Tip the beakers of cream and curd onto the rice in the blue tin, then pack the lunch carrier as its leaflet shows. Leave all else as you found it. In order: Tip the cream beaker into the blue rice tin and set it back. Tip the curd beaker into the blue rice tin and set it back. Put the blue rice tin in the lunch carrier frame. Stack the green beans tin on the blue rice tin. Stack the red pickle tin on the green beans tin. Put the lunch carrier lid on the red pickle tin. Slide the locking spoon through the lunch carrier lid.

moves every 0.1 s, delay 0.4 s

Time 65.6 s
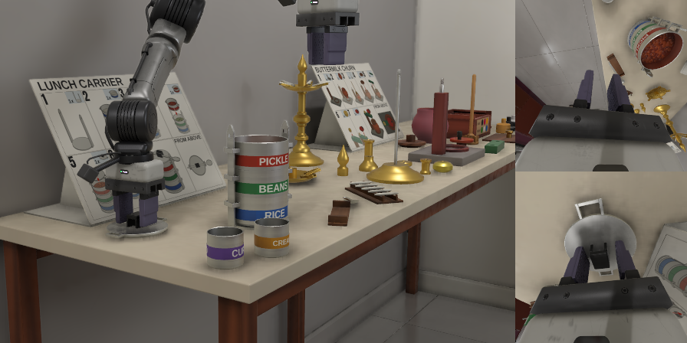C511 R445581545501600500413501550039e458485609 L528509529500600500441501581026e600445495

R500500500500500500495
hold
hold
R500493500
R500485500
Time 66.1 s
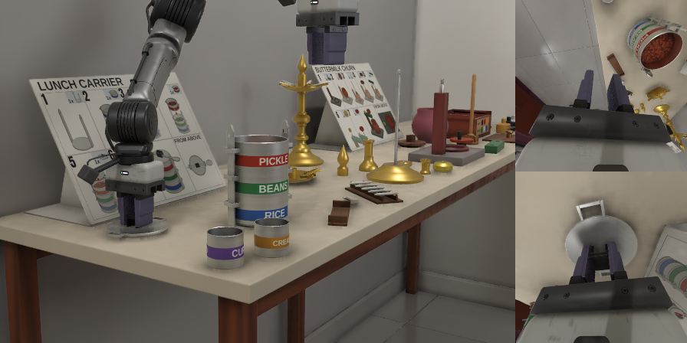C511 R445581545501600500413501550023e458485609 L528509529500600500441501581026e600445495

R501472500500501500500e485503523
R502460501500503500500e482502528
R504451501500505500500e482501528
R506446502500506500500
R508444502501507500500 L500500500
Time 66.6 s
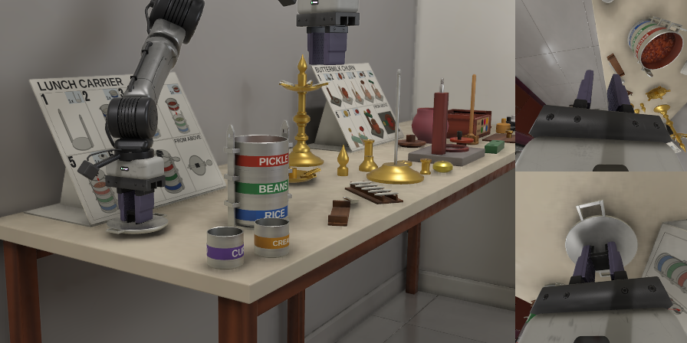C511 R445578545501600500413501550023e457486611 L528509529500600500441501581026e600445495

R508444502501508500500
R512446503500508500500
R518449505500508499500
R529459508501508499500
R541471511501509500500
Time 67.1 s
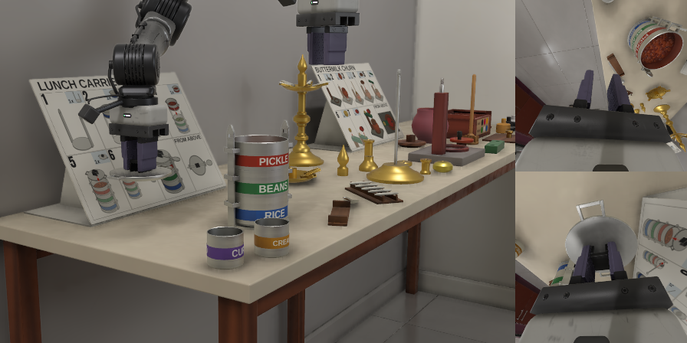C511 R448553546500600499418500557023e449486625 L528509529500600500441500581026e600445495

R551485513500509500500
R554496514500508500500
R555500515500507500500
R554500514500507500500e529510507
R551501514500507499500
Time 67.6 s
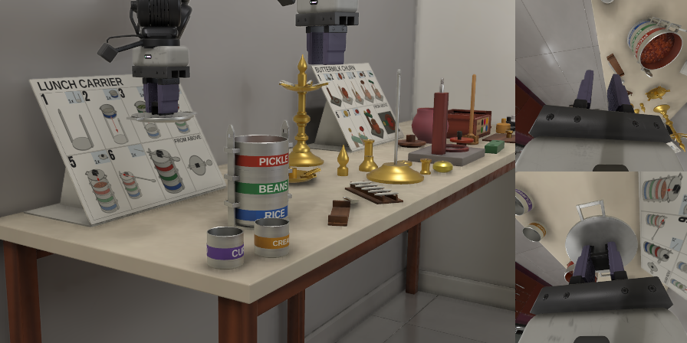C511 R460530549500600500427500568023e450488630 L528509528500600500441500581026e600445495

R547503513500506499500
R538504510500505500500
R526504507501503500500
R514503504
R506502502500501500500
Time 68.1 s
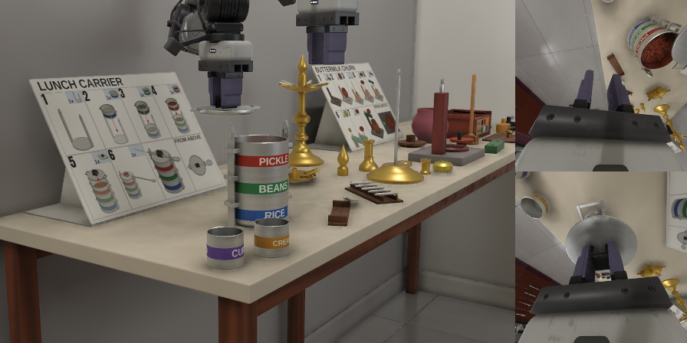C511 R488529557500600500437500578023e465494635 L528509529500600500441501581026e600445495

R502501501
R501500500
hold
hold
R499501499
